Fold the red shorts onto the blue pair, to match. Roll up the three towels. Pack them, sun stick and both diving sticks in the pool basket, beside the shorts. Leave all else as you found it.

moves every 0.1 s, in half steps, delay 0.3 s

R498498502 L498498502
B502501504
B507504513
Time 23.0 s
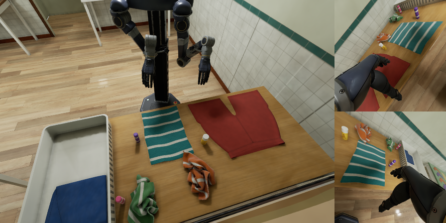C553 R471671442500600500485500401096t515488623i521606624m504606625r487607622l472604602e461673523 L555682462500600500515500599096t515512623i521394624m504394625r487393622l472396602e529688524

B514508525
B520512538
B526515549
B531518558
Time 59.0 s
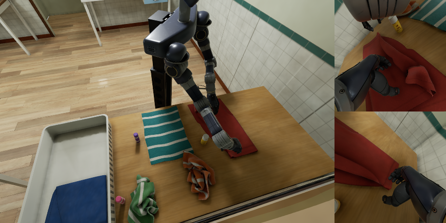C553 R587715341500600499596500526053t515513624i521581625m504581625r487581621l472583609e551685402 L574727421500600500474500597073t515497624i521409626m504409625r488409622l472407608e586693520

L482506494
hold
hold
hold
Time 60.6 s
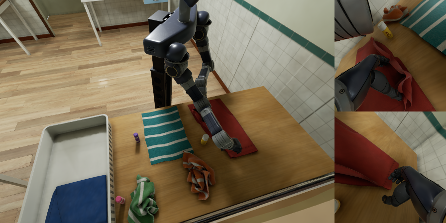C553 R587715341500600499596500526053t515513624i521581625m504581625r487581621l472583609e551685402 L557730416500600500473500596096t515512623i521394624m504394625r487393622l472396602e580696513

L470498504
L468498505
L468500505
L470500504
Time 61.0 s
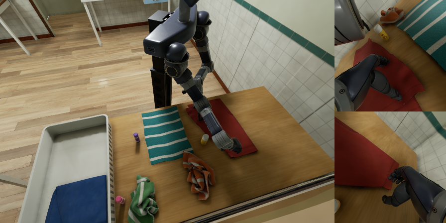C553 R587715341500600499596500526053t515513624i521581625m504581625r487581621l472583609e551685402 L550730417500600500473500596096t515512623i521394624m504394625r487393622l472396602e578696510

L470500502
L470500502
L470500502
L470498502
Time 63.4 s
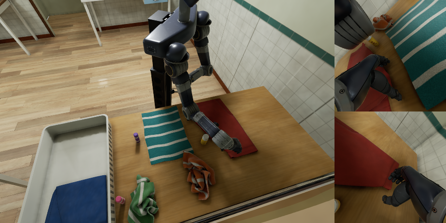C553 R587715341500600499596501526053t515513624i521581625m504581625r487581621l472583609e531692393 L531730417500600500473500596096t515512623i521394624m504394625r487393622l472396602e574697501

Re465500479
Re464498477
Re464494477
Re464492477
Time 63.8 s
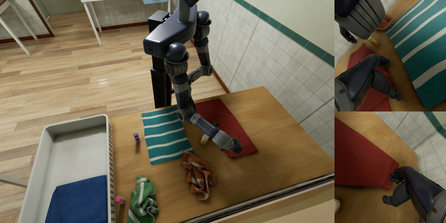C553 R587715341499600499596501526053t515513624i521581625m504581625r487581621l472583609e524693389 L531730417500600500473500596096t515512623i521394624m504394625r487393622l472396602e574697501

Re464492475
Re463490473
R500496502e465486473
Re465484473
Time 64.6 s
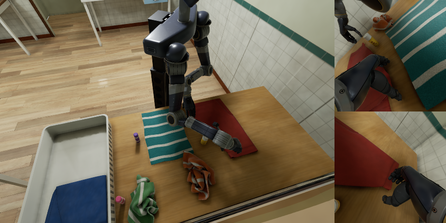C553 R587715341500600499596501526053t515513624i521581625m504581625r487581621l472583609e507688378 L531730417500600500473500596096t515512623i521394624m504394625r487393622l472396602e574697501

Re464466467
Re466462466
R503478512502504498500t500492500i500508500m500508500r500508500l501505500e473466471 L506480507e510496498
R511444530502510498500t500483500i500515500m500517500r500517500l501511498e488476480 L515444513e515494495
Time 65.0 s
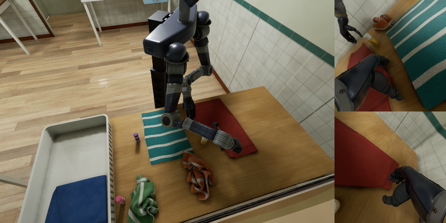C553 R587715341500600499596501526053t515513624i521581625m504580625r487581621l472583609e499681370 L531730417500600500473500596096t515512623i521394624m504394625r487393622l472396602e574697501

R511428543500514500500t500478499i500523499m500522500r500522500l501516495 L525426521500498500500e514496497
R502436547500516500500t500483499m500518500r500515500l499515493 L535432527500494500500e511498504
R492450547502516500500r500507500l499510495 L541442530500488500500e508500510
R488460548502516500500t500497499r500504500 L548450534500482500500e502502518
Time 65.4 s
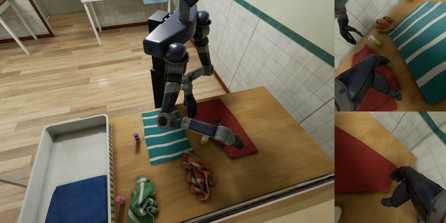C553 R589705346500600500598500520085t515497624i521597626m504597626r487598622l473595607e495675366 L534720420500600500472500596096t515512623i521394624m504394625r487393622l472396602e576696501

R486466550500518500500 L556456541500478500500e498506529
R485470552500518500500 L564460550502478500500e494508538
R485474554500518500500 L571464552502478500500e489508543
R486476556500516500500 L574468556500476500500e485508546
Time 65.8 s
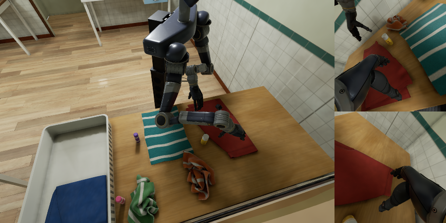C553 R587696357501600500600499507096t515488623i521606624m504607626r487607622l472604602e493677368 L545708427499600499460501592096t515512623i521394624m504394625r487393622l472396602e577697506

R484480557500516500500 L574470558500476500500e482508547
R484486557500518502500 L572474558502478500500e485504544
R484490557500518502500 L570476558502478498500e495500542
R484494559500516500500 L566478559502476498500e504496538
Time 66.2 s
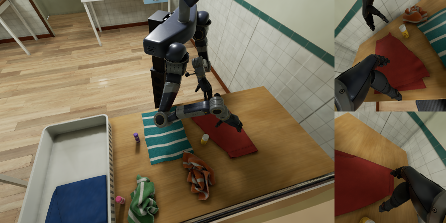C553 R583691369501600500600499493096t515488623i521606624m504607626r487607622l472605602e491680371 L561701439499600499445500583096t515512623i521394624m504394625r487393622l472396602e573699517

R482498559500516500500 L564480560502476500500
R480498560500514500500 L562482560502476500500
R478498560500514500500 L559482563500476500500
R476500560500514502500 L557484565500474500500
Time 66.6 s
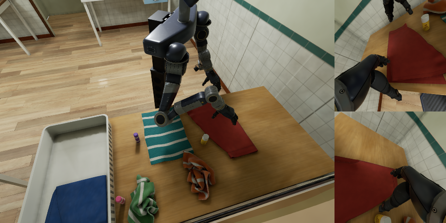C553 R580689381501600500598499480096t515488623i521606624m504607626r487607622l472605602e491683375 L577696451499600499431500572096t515512623i521394624m504394625r487393622l472396602e573698526

R472500561500514502500 L557486565502474500500
R470498562500514500500 L550488559502478500500
R478498548500510500500 L526492535
R488500521
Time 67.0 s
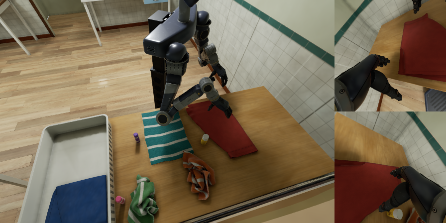C553 R575689394500600500595500469096t515488623i521606624m504607626r487607622l472605602e493688380 L590692465499600499418500557096t515512623i521394624m504394625r487393622l472396602e575695536

R497500503500502502500
hold
L498500500500498500500
hold
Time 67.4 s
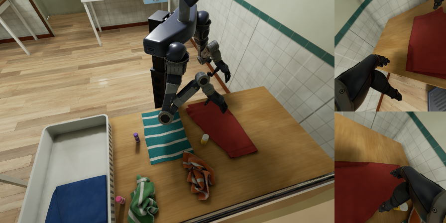C553 R572689400500600500593500464096t515488623i521606624m504607626r487607622l472605602e495689382 L593691470499600500416500554096t515512623i521394624m504394625r487393622l472396602e574694539

hold
hold
hold
B500502495
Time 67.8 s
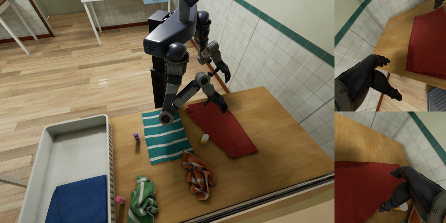C553 R572689400500600500593500464096t515488623i521606624m504607626r487607622l472605602e496689382 L593691470499600500415499553096t515512623i521394624m504394625r487393622l472396602e574694539

B499507487
B498513476
B497519466
B497524457
B496528449
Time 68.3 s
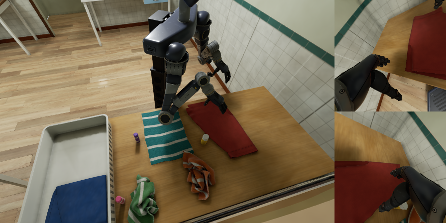C553 R570689400500600500592500461096t515488623i521606624m504607626r487607622l472605602e493689386 L594691469499600500417499555096t515512623i521394624m504394625r487393622l472396602e577694539

B496531442
B496535435
R498500502 B496538430
B496540426
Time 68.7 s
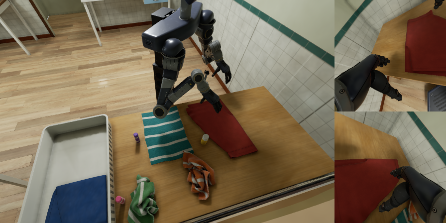C553 R562689404500600500586500449096t515488623i521606624m504607626r487607622l472605602e483689401 L595691468499600500425499566096t515512623i521394624m504394625r487393622l472396602e590694540

B496542424
L500500502 B496543422
B496542422
B496541424
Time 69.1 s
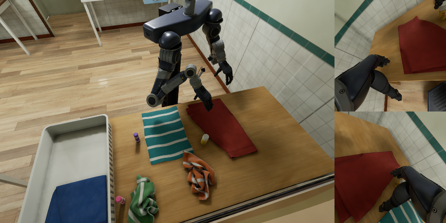C553 R551689411500600500572500431096t515488623i521606624m504607626r487607622l472605602e473689427 L598691466499600500442499581096t515512623i521394624m504394625r487393622l472396602e609694537

B496540427
B497537431
B497534437
B496531443
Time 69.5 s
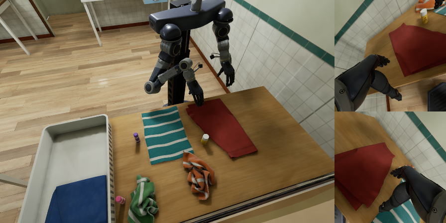C553 R541689421500600500554500416096t515488623i521606624m504607626r487607622l472605602e469689455 L600691464499600500463499593096t515512623i521394624m504394625r487393622l472396602e627694530

B496527451
B497522460
B498516469
B499511478
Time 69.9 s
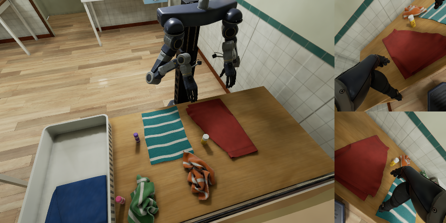C553 R536689430500600500537500407096t515488623i521606624m504607626r487607622l472605602e471689476 L601691461499600500481499598096t515512623i521394624m504394625r487393622l472396602e640694522

B499506489
hold
hold
hold
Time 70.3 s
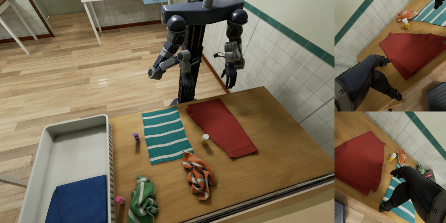C553 R534689434500600500529500404096t515488623i521606624m504607626r487607622l472605602e472689484 L602691460499600500489499599096t515512623i521394624m504394625r487393622l472396602e644694518

hold
hold
hold
hold
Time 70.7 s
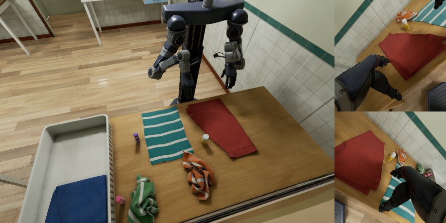C553 R533689435500600500529500404096t515488623i521606624m504607626r487607622l472605602e472689484 L601691460499600500489499599096t515512623i521394624m504394625r487393622l472396602e644694518

hold
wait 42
R526512468t500511502i500495501m500495500r500495500l500497502 L508510459500496500500t500496501i500510501m500505500r500505500l500503502
R553524433500500498500i500488501m500488500r500488500l501491505 L517520417498492502500t500489501m500512500r500512500l500509505
R561530421501500496500i500493501r500489500 L518526402499492504500t500492501i500508501m500512500r500511500
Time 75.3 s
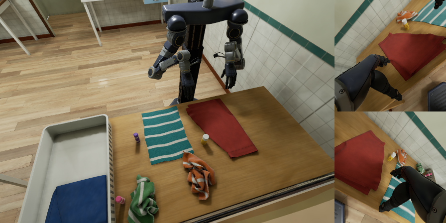C553 R533689435500600500529500404096t515488623i521606624m504607626r487607622l472605602e472689484 L601691460499600500489499599096t515512623i521394624m504394625r487393622l472396602e644694518

R556532426t500504500i500496500m500496500r500496500l500497502e521490444 L518528406498490502500t500494500i500504500m500505500r500504500l500503502e512490461
R551534434t501500500i500501500r500497500l500498501e518488451 L517530417498490502500t500498500r500502500l500502501e516486462
R546534439499500496500t500506501i500496501m500499500e520492461 L514530423497490503500t500492501i500506501m500501500e512488469
R541536444t500501500i500498500m500497500e520494469 L513532428497490503500t500498500i500500501r500502500
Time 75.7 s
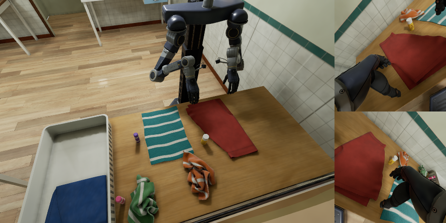C553 R544695421502600501529501404082t515499625i521596626m504596626r487596622l473596606e478688471 L605696443498600501484499599083t515503624i521404625m504406625r488404622l472404607e643694511

R536538447499502496500t500505500i500498500m500499500e517496476 L512534432497492503500i500499500
R530540449t500511500i500496500m500498500e516496480 L511538438497492503500
R525540454497500497500t500498500i500500499e513498485 L510540445496490501500
R522544458 L509544447
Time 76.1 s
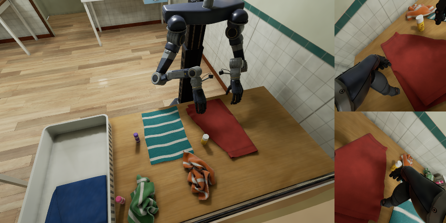C553 R554703407503600502529501404077t515502625i521593626m504594626r487594622l472595607e482687463 L608703426496600500477499597076t515498625i521408626m504406625r488406622l472405607e646692504

R518548459 L509546449498498500500
R515552464t500497499i500501500 L509550455
R512552471 L506552464
R509546484 L504548479
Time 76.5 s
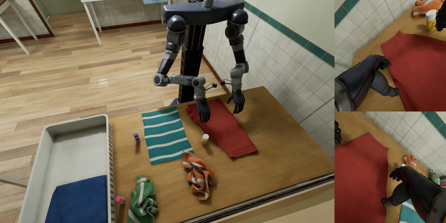C553 R559713397504600502528500404076t515502625i521593625m504593626r487594622l472595607e486686460 L610713413495600499472500596078t515499624i521407625m504407625r488406622l472405607e646691500

R503540495 L501542494
R500534500e502504508 L498534500
R498528502e499502504 L500528502
R498516502e500502502 L500516502
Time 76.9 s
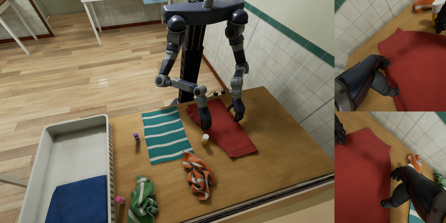C553 R562724391505600502528500404078t515500624i521593625m504593626r487594622l472595607e488688460 L611724406495600499472500596078t515499624i521407625m504407625r488406622l472405607e644691500

Re502500500
hold
hold
hold
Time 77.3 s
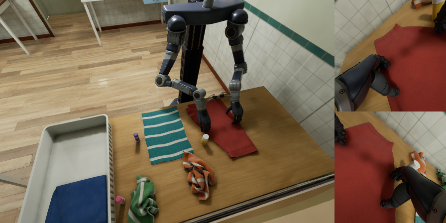C553 R562729391505600501528500404078t515500624i521593625m504593626r487594622l472595607e488688461 L611729406495600498472500596078t515499624i521407625m504407625r488406622l472405607e643692501

R500500502 L498502502
R500504502 L498504502
R500506502 L500506502
R500504502 L500506502
R500504502 L498506502
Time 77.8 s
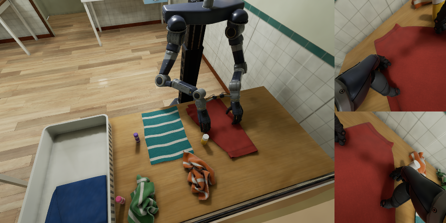C553 R562730391505600501528500404078t515500624i521593625m504593626r487594622l472595607e488688462 L611730406495600498472500596078t515499624i521407625m504407625r488406622l472405607e643692501

R500504502 L498506502
R498506502 L498508502
R498508502
R500508502
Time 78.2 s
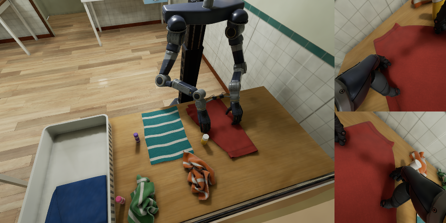C553 R562731391505600501528499404078t515500624i521593625m504593626r487594622l472595607e488689462 L611731406495600498472501596078t515499624i521407625m504407625r488406622l472405607e642693502

R500508502502500500500
Lt500501500
Rm500501500
hold
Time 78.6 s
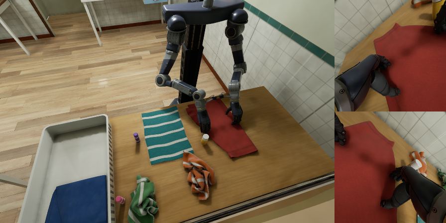C553 R562731391505600501528499404078t515500624i521593625m504593625r487594622l472595607e488689462 L611731406495600498472501596078t515499624i521407625m504407625r488406622l472405607e642693502

Rt500501501 Lm501500501
Rt500506500i500495500m500496500r500496500l500496501 Lt500496500i500504500m500505501r500504500l501504501
Ri500494500m500495500l500496502 L500508502t500495500i500505500l501504502
Rt500505500i500494500m500495500r500496500l500497501 Lt500495500i500505500m500505500r500505500l500504501
Rt500507500i500494500m500495500r500496500l500492501 Lt500494500i500505500m500505500r500505500l500508501
Ri500494500m500495500r500495500 Lt500494500i500505500m500505500r500505500
Ri500494500m500495500r500495500l500494500 Lt500494500i500505500m500505500r500505500l500506500
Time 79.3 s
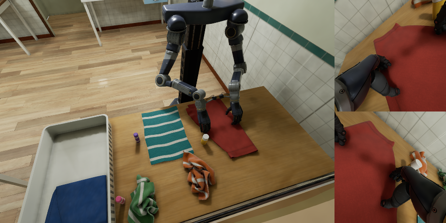C553 R562731391505600501528500404074t515502624i521590625m504591625r487590622l472591608e488689462 L611731405495600497472501596073t515498624i521410625m504409625r488409622l473409608e642693502

Rt500507500i500494500m500495500r500495500l500495500 Lt500494500i500505500m500505500r500505500l500505500
Ri500494500m500495500r500495500l500495500 L498506502t500494500i500505500m500505500r499505500l500505500
Rt500507500i500494500m500495500r500495500l500495500 Lt500494500i500505500m500505500r499505500l500505500
Rt500507501i500494501m500495501r500495500l500495500 L498508502t500494500i500505500m500505500r500505500l500505500
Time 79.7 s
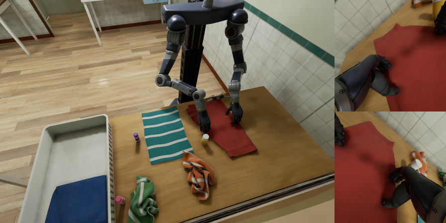C553 R562731391505600501528500404067t515504624i521586625m504586625r487584622l473583609e488689462 L611731405495600497472501596066t515495624i521415625m504413625r488413622l473418609e642693502

Rt500507501m500495501r500495500l500495500 Lt500494500i500505500m500505500r500505500l500505500
Rt500507500i500495500m500495500r500495500l500495500 Lt500494500i500505500r500505500l500505500
Rt500505500i500495500m500495500r500495500l500495500 Lt500494500i500505500m500504500r500505500l500505500
Rt500505500i500495500m500495500r500495500l500495500 Lt500494501i500505500m500504501r500505500l500505500
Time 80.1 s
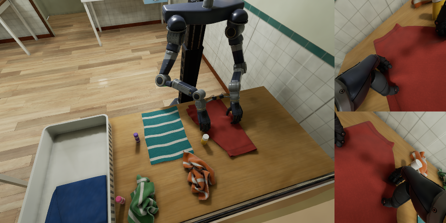C553 R562731391505600501528500404059t515507624i521581626m504581625r488578622l472576609e488689462 L611731405495600498472501596058t515492624i521420625m504418625r488418622l472424609e642693501

Rt500506500i500495500m500495500r500494500l500495500 Li500505500m500504501r500505500l500505500
Ri500494500m500495500r500494500l500495500 Lt500494500i500505500m500504501r500505500l500505500
Rt500507500i500494500m500495500r500494500l500495500 Li500505500m500505500r500505500l500505500
Rt500507500i500494500m500495500r500494500l500495500 Lt500494500i500506500m500505500r500505500l500505500
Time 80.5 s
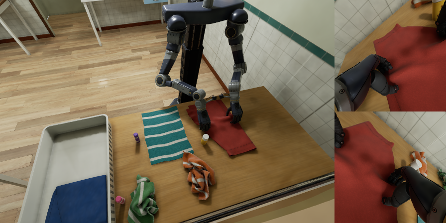C553 R562731391505600501528500404052t515509624i521577626m504576626r488572622l472569609e488689462 L611731405495600498472501596051t515489625i521424625m504422625r488423622l472431609e642693501

R498508502t500507500i500493500m500494500r500494500l500495500 Lt500494500i500506500m500505500r500505500l500505500
Rt500507500i500493500m500494500r500494500l500495500 Lt500493500i500506500m500505500r500505500l500505500
Rt500507500i500493500m500494500r500494500l500495500 Li500507499m500505500r500506500l500505500
Rt500507500i500492500m500494500r500494500l500495500 L501506504t500492499i500507499m500505500r500506500l500505500
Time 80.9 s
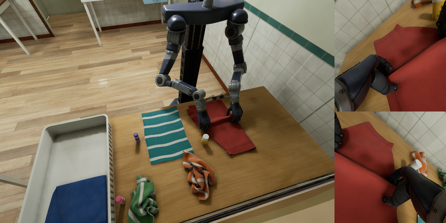C553 R562731391505600501528499404043t515513624i521572626m504571626r488564622l472563609e488689462 L611731405495600498472501596043t515486625i521430626m504427625r488428622l472437609e642693501

Rt500508499i500492499m500494499r500494500l500495500 Li500506499m500505500r500506500l500505500
Rt500508500i500491499m500494500r500494500l500495500 L500508502t500492500i500505500m500505500r500506500l501505500
R498508502t500508500i500492499m500494500r500494499l501495500 Lt500494500i500504500m500505500r500506499l501506500
Rt500508500i500493500m500495500r500494499l501495500 Lt500493500i500504500m500504500r500506499
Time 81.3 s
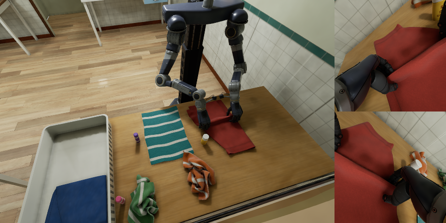C553 R562731391506600501528499404032t515517625i521564626m504564626r488556622l472557609e488689462 L611731406495600498472501596032t515482624i521437625m504432625r488434622l472444609e642693501

Rt500509500i500493500m500494500 Lt500492499i500504500m500505500r500506500l500503500
Rt500510499i499493499m500494499 Lt500492499i500504500m500505500r500505500
Rt500505499i499491498m500494499r500499500 Lt500492500i500504500m500505500r500505500
Ri500492498m500494499 Lt500493500i500505500m500505500r500506500
